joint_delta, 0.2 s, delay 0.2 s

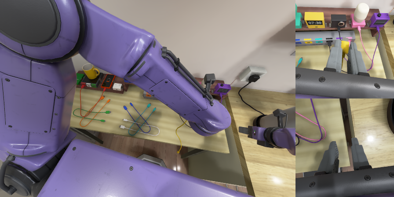R joints 55 109 108 136 59 57 14, 401 -388 148, 43 5 -90, 12 -99 0, 28. L joints 147 -9 65 114 62 70 101, 427 -113 292, 78 -9 -62, -12 -99 0, 16. Torso joints 827. Base. Head 16 57. Camera 117 19 680, 52 15 -84, 28 -96 0

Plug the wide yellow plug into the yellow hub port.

R500499501500500501500501 L429472382553399489668485
